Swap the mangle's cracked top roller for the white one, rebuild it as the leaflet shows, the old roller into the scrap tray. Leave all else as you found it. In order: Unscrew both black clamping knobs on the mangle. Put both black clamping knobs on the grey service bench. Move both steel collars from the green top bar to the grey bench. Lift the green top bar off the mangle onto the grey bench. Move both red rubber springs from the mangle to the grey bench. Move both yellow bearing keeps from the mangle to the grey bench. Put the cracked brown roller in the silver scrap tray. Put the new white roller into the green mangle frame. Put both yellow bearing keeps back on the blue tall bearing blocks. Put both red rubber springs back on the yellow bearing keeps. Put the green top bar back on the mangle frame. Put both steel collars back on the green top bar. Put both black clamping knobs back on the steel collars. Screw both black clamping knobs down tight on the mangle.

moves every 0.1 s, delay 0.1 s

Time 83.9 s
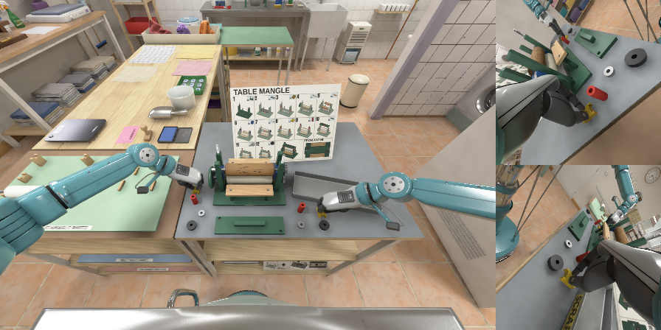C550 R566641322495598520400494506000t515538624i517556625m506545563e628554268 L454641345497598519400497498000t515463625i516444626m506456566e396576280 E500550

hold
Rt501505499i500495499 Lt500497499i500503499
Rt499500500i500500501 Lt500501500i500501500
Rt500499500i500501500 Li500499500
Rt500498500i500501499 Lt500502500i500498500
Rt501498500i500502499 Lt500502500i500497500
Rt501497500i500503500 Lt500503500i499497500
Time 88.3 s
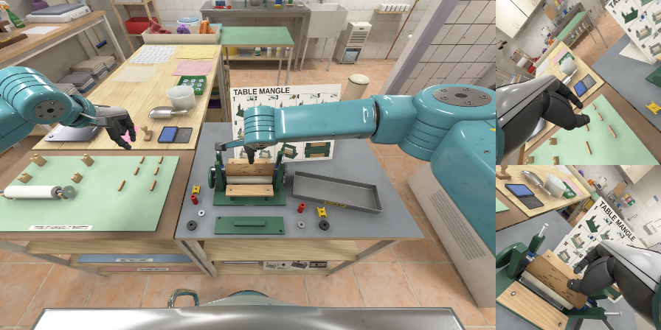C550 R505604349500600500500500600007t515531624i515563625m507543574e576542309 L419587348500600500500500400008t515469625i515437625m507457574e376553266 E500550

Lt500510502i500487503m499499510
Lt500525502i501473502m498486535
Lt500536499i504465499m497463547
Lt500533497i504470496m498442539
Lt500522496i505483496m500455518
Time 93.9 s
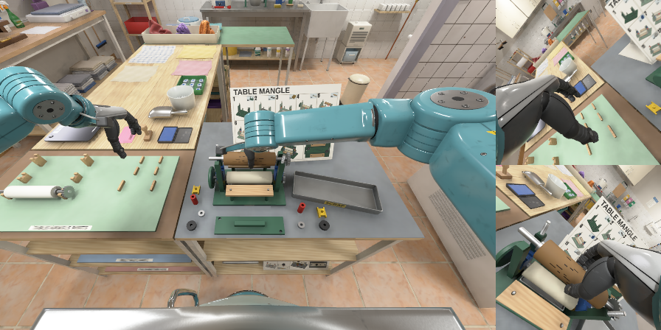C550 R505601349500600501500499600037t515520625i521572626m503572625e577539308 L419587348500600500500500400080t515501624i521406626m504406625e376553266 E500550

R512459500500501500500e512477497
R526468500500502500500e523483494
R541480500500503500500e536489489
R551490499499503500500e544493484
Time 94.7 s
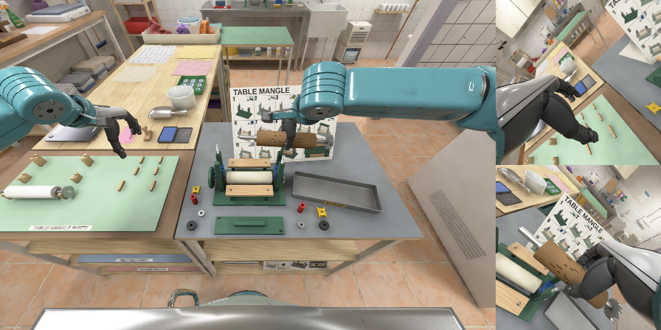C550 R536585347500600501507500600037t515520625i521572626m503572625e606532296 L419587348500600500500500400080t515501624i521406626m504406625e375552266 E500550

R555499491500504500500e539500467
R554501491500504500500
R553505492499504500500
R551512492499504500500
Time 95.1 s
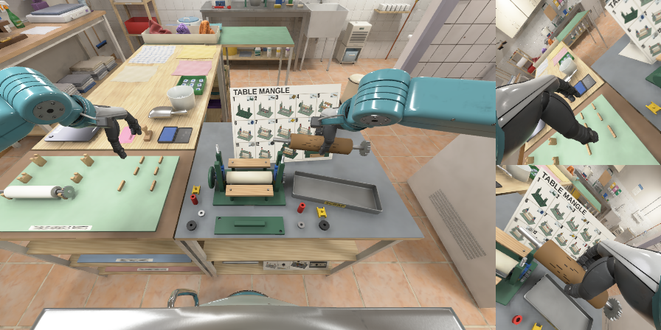C550 R559587344500600501513499599036t515520625i521572626m503572625e622534281 L419587348500600500500500400080t515501624i521406626m504406625e375552266 E500550

R544524494500504499500
R535536495500504499500
R526544497500504500500e507515487
R520548499500504500500e503513494
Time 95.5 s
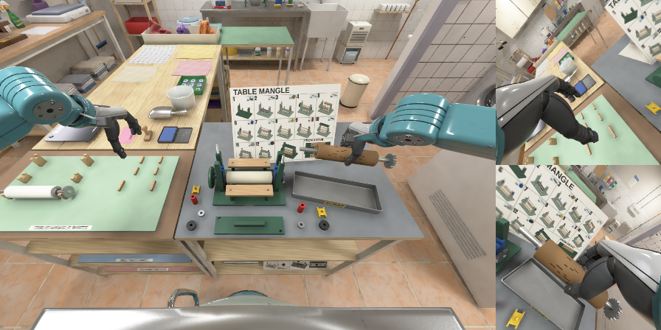C550 R576600342500600500518500598036t515520625i521572626m503572625e629540271 L419587348500600500500500400080t515501624i521406626m504406625e375552266 E500550

R516549500500503500500e499514500
R512547499500503500500
R507539499t502533489m501489496
R502528499
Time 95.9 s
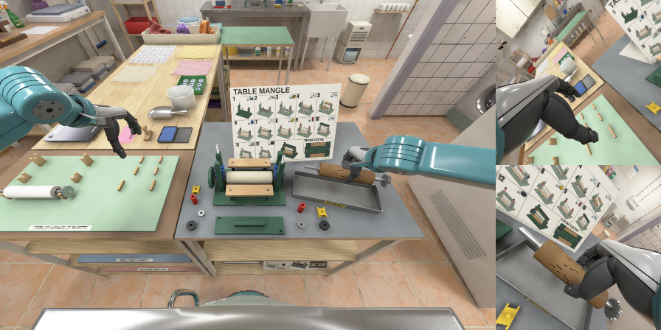C550 R583621341500600500523500597036t515520625i521572626m503572625e628546271 L419587348500600500500500400080t515501624i521406626m504406625e375552266 E500550

R500517500
R499508500
R500502500
hold
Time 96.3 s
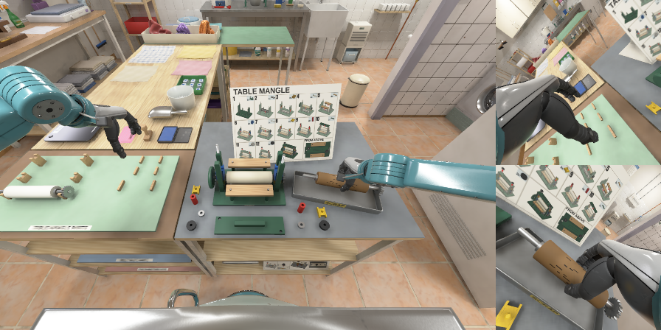C550 R583628341500600500523500597036t515521625i521572626m504572625e627549272 L419587348500600500500500400080t515501624i521406626m504406625e375552266 E500550

hold
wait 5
R499497499
hold
hold
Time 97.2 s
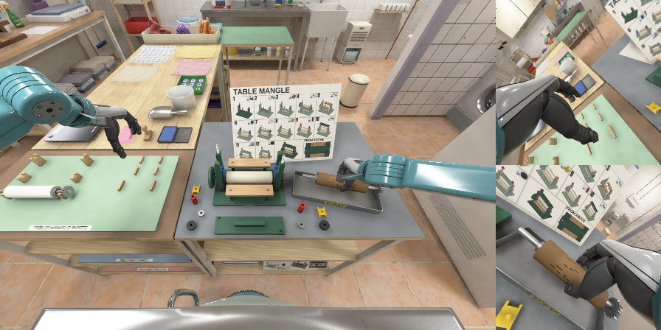C550 R583628341500600500523500597036t515521625i521572626m504572625e627549272 L419587348500600500500500400080t515501624i521406626m504406625e375552266 E500550

R500497500
hold
R500499500
R500505501500500499500
R499512501
R499519501500501499500
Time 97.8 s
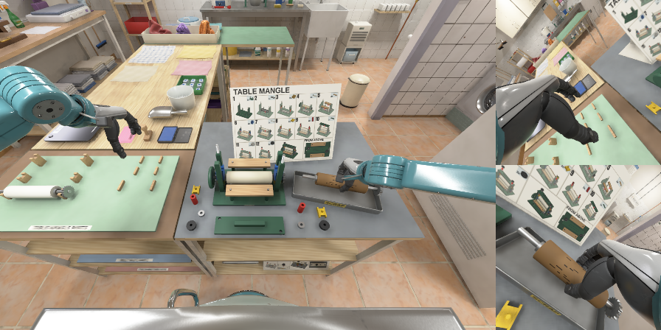C550 R583630342501600500523500597036t515521625i521572626m504572625e626550274 L419587348500600500500500400080t515501624i521406626m504406625e375552266 E500550

R500520501
R500516500e494507506
R500510499e496503504
R499506500
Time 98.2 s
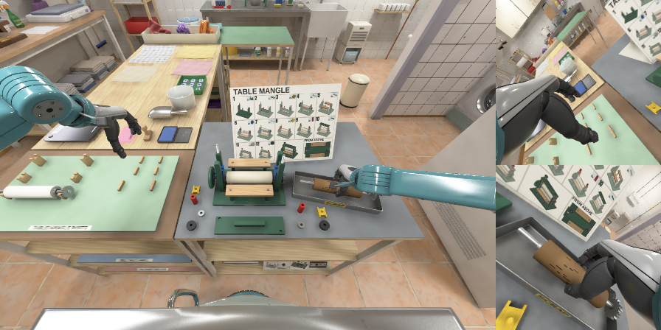C550 R583639342501600500524500597036t515521625i521572626m504572625e624554276 L419587348500600500500500400080t515501624i521406626m504406625e375552266 E500550

R500503500
R500499500
hold
hold
R500500499t502527492i499483495m500491497
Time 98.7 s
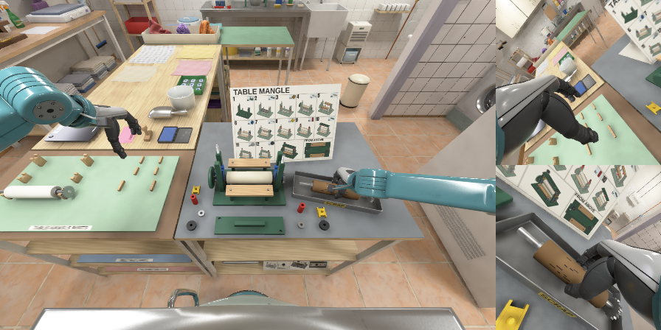C550 R583641342501600500524500597036t515521625i521572626m504572625e623555276 L419587348500600500500500400080t515501624i521406626m504406625e375552266 E500550

Rt501510498i500493499m500496499
Rt500499500i500501500m500501500
Rt500499500i500501500m500501500
Rt500499500i500502500m500502500
Rt500498500i500502500m500502500
R500500500t500495500i500504500m500505500
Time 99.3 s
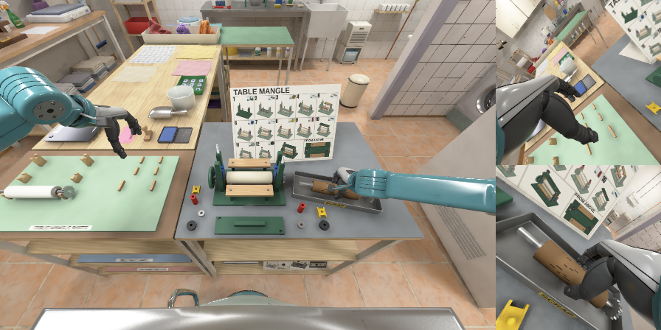C550 R583641342501600500524500597042t515518625i521574626m504575626e623555276 L419587348500600500500500400080t515501624i521406626m504406625e375552266 E500550

Rt500491499i500510499m500511499
Ri500511499m500509499
Rt500496500i500506500
Ri500501500
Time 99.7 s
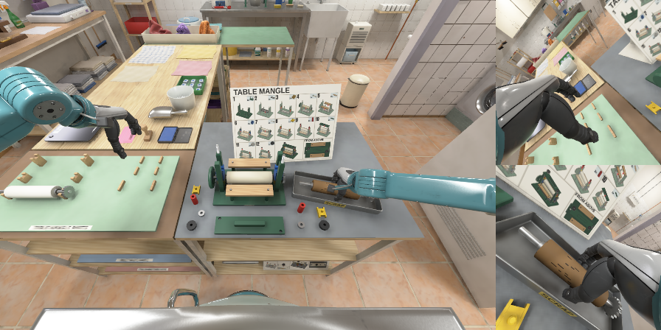C550 R583641342501600500524500597057t515510624i521585625m504580625e623555276 L419587348500600500500500400080t515501624i521406626m504406625e375552266 E500550

Rm501507501
R501499501i500498500
R501495501i500499500m501508501
R500488502
R500477501t501500500m500505500
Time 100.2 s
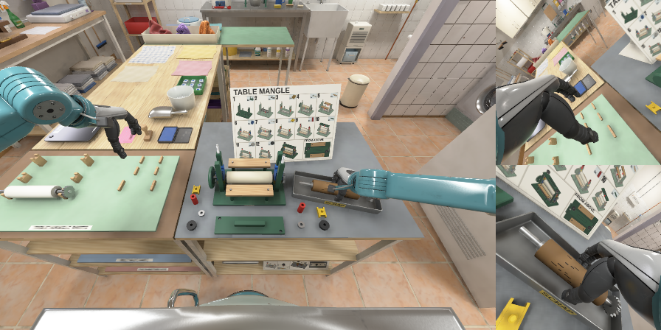C550 R583640342501600500524500597060t514510625i521583625m505586626e624554276 L419587348500600500500500400080t515501624i521406626m504406625e375552266 E500550

R500467500500499500500m499497500
R501461498500497500500m499495500
R502458497500494500500
R504458494500486500500e514476480
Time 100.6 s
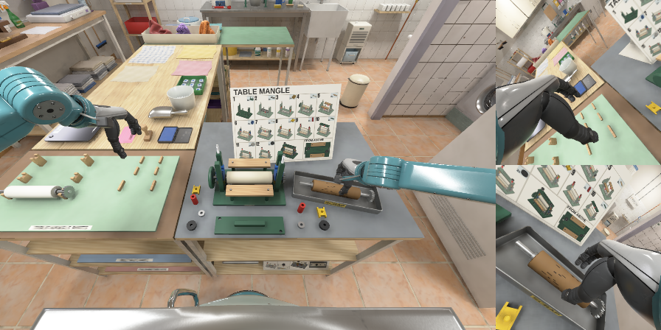C550 R583625342501600500521499598059t515510625i521583625m504585626e628547271 L419587348500600500500500400080t515501624i521406626m504406625e375552266 E500550

R506458492499478500500e515477474
R508458490499475500500
R509458490500474500500
R512460491500474501500
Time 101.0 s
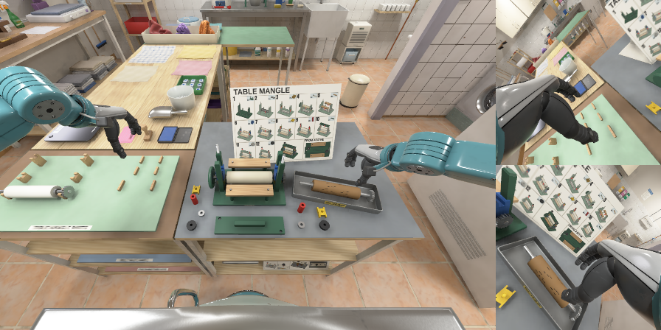C550 R586607338502600500490500600059t515510625i521583625m504584626e634539258 L419587348500600500500500400080t515501624i521406626m504406625e375552266 E500550

R516463492499474501500
R522466493499475500500
R527469495499475500500
R525475496499479501500
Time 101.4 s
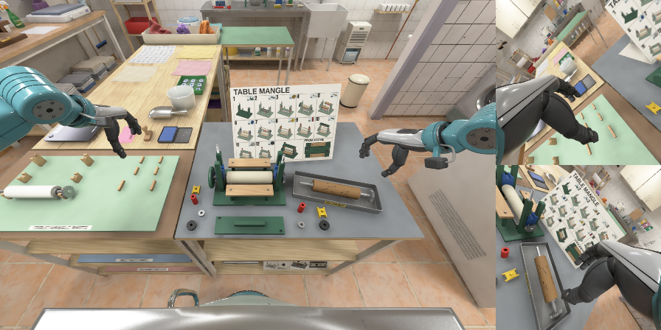C550 R594592334501600500455500589059t515510625i521583625m504584626e637537249 L419587348500600500500500400080t515501624i521406626m504406625e375552266 E500550

R520481497500484501500
R513488498500490500500
R507493499500494500500
R503497500
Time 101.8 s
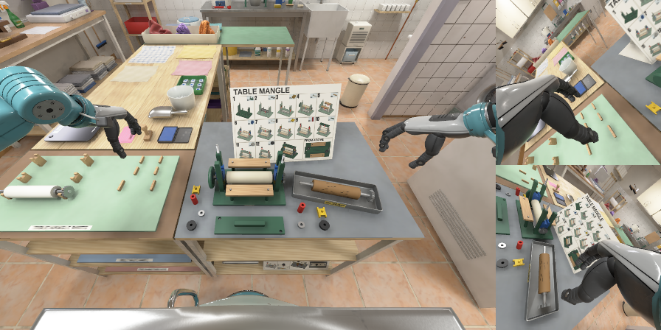C550 R601585333500600501437499578059t515510625i521583625m504584626e637536247 L419587348500600500500500400080t515501624i521406626m504406625e375552266 E500550

hold
hold
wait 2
R501501500
R501502500
